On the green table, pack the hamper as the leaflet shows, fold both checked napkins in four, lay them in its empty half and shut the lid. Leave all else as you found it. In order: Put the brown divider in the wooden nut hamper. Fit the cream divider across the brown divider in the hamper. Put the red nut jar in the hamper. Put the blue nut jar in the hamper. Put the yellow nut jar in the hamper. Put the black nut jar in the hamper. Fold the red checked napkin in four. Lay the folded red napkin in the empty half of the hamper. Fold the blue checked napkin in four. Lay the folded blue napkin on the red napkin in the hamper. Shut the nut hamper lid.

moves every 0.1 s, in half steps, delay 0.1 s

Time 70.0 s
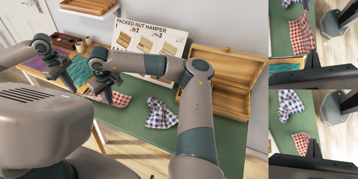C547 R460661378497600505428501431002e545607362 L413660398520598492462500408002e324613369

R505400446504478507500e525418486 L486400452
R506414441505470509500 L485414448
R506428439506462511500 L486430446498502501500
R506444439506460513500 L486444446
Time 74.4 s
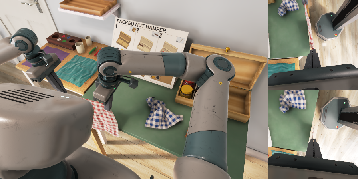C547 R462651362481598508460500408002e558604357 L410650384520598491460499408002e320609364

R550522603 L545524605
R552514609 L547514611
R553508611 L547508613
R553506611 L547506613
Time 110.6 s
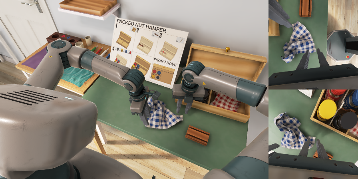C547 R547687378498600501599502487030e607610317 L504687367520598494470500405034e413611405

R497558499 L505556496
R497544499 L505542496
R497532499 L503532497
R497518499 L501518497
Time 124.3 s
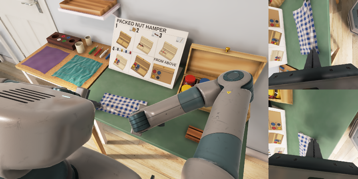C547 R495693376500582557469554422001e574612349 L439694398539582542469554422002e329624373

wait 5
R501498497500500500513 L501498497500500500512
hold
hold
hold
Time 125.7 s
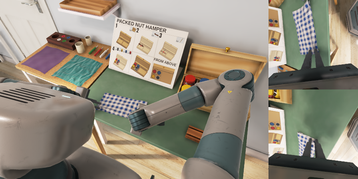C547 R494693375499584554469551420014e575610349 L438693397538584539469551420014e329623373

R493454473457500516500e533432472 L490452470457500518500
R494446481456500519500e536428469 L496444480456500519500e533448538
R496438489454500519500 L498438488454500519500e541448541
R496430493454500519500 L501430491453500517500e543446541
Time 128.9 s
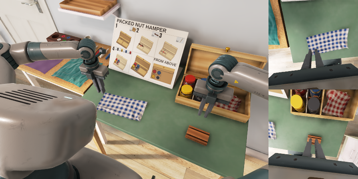C547 R564666360499600500590501457014e617593294 L445675407504600499592496461014e358604395

L501556504
L501544502
hold
hold
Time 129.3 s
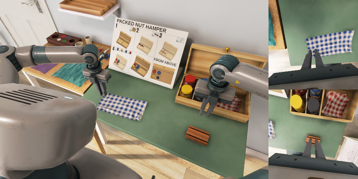C547 R565666360500600500591500459014e618593293 L445684408503600499593497464014e360608396

hold
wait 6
R497498499 L497498499
R496498499 L496498499
hold
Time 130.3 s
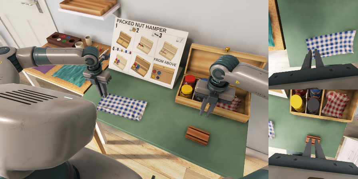C547 R565666360500600500591500459014e618593294 L446685408503600499593497463014e360609396

hold
hold
hold
L494512496500498500538
L487524494499496498500
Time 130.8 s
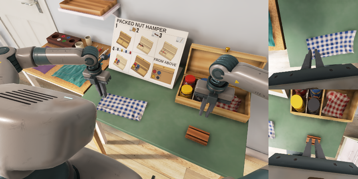C547 R565666361500600500591500459014e617593294 L445685408503600499593496463014e359609395

L485538492499494498500
L485546494
L488550495
L495548497
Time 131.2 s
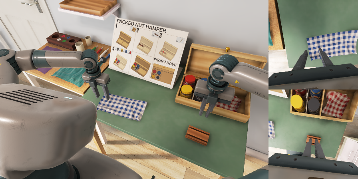C547 R565666361500600500591500459014e617593294 L443690407504600499594496466052e357612395

L497540499
L499532498e507514502
L499520498e507508502
Le505498503
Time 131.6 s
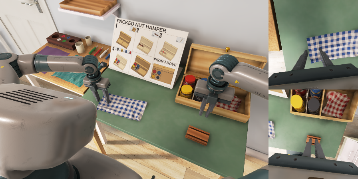C547 R565666361500600500591500459014e617593294 L443697407504600499594496466052e357616394

hold
hold
hold
hold
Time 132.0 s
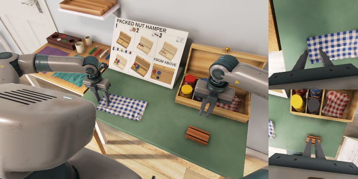C547 R565666360500600500591500459014e617593294 L443698407503600499594497466052e358615395

L499508498499500498460
L499508498499500498460
L499508496499500498460
L498508494499500498490
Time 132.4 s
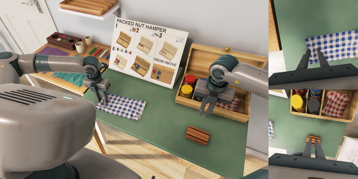C547 R565666360500600500591500459014e617593294 L443698408503600499594496466019e358615395

L496508495499500498494
L498506494500500500495
hold
hold
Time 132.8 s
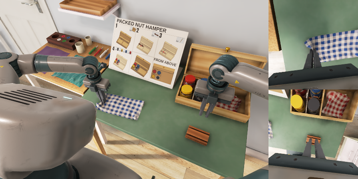C547 R565666361500600500591500459014e617593294 L443698407504600499594496466004e357615394

hold
hold
L499504496
L504488494
L510470492501500504500
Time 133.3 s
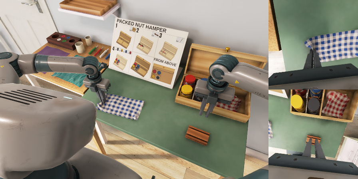C547 R565666360500600500591500459014e617593294 L443698407504600499594496466003e358615394

L523442488502500506500
L539418485502500506500
L554406478
L565404475
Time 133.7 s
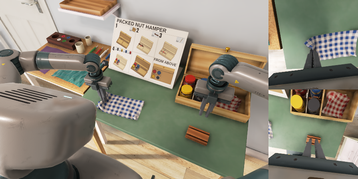C547 R565666361500600500591500459014e617593294 L446691406502600500594498466003e361612396

L573406472501502502500
L575410473
L572424475502502508500
L567446474504502513500e602452524
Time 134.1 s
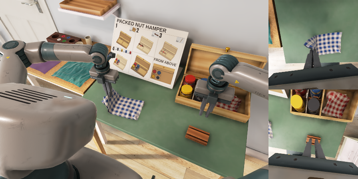C547 R565666361500600500591500459014e617593294 L457676402500600500594500466003e371604400

L558480477508502525500e621464524
L551512481511500532500
L552540479512500536500
L558556479512500536500
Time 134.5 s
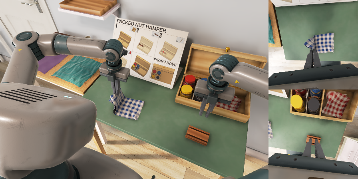C547 R565666360500600500591500459014e617593294 L467671399490599503593511465003e389598404

L562562478513502534500
L562564476512502532500
L554558478511502526500
L546550481509500520500
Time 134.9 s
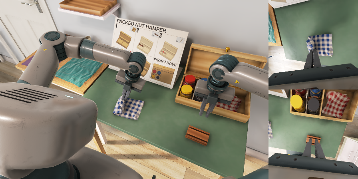C547 R565666361500600500591500459014e617593294 L476680396470595510589531466003e414601405

L539544485505500515500
L536542486504500511500
L532538488503502510500e567524485
L529534486504502507500e560510485
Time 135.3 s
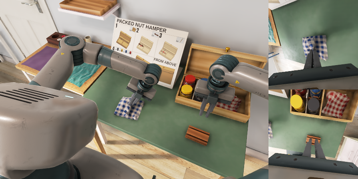C547 R565666360500600500591500459014e617593294 L483688393460591513585542467003e429606403

Re497500505 L518522492e544498488
hold
L501502497500500500500
hold
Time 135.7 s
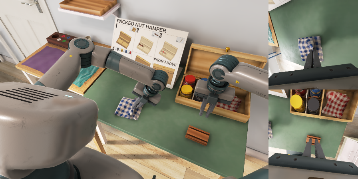C547 R565666360500600500591500459014e617592294 L487693392457589515583545467003e437607401

hold
L499498498500500500500
R499498498500498500540 L497498499500500500540
R497498499500498500540 L497498499500500500540
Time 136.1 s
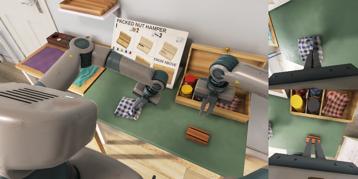C547 R565666361500600500591500459014e617592294 L487693392457589514583545467003e437606400

R497498499500500500540 L497498499500500500534
R497498499500500500540
R497498499500500500540
R497498499500500500524
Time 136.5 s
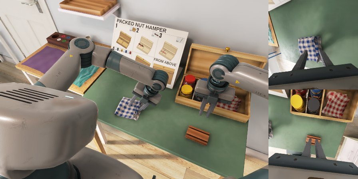C547 R565666361500600500591500459032e617593294 L487693392457589514583545467052e437606400

hold
hold
hold
L501494497498500494500
R496498499 L507488496496500487500
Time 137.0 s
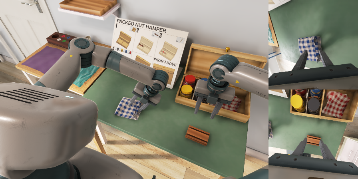C547 R565666361500600500591500459056e617593294 L487693392457589514583545467052e437606400

R482500504 L517478493491500473500
R464504512 L520464491489500466500
R434510524499498498500 L520438491489500468500
R409514532 L511412496491500473500
